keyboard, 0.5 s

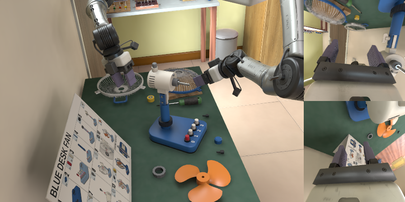R -142 548 961, 26 96 -12, 84 -29 -47, 47. L 152 604 1047, -62 57 55, -69 -5 -73, 80. Base. Camera 812, -5 55 83, 100 9 0

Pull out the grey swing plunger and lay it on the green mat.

R> d25 r60 w11 i21 e27 l22 x11 L> d12 f15 s61 k1 e27 j19 x5
